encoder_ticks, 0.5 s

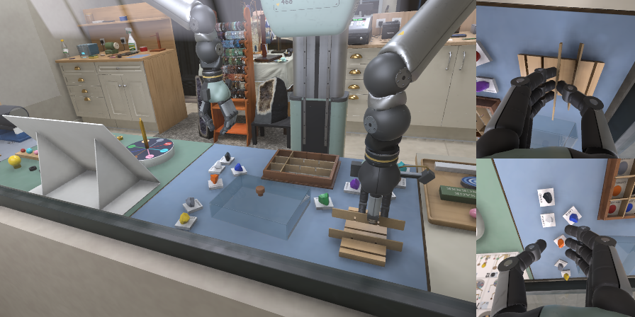R joints 99 46 -124 130 -65 -13 80, 371 -216 963, 1 -1 -100, 0 100 -1, 30, tips 0 -24 145, 23 23 147, 0 23 147, -23 23 147. L joints 84 30 -120 72 -61 9 -46, 558 254 863, -11 -1 -99, 99 -1 -11, 0, tips 0 9 144, 23 -6 147, 0 -6 146, -23 -6 147. Torso joints 857. Base. Camera 1168 245 1310, -80 -40 -45, -41 91 -9
3176,2567,640,3530,1310,1903,2959,30,0,-24,145,23,23,147,0,23,147,-23,23,147,3003,2385,685,2869,1353,2149,1528,0,0,9,144,23,-6,147,0,-6,146,-23,-6,147,857,0,0,2048

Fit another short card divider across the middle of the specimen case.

3177,2567,640,3530,1310,1903,2959,30,0,-24,145,23,23,146,0,23,146,-23,23,146,3018,2391,689,2892,1340,2149,1529,0,0,-4,138,23,4,143,0,1,143,-23,2,143,857,0,0,2048
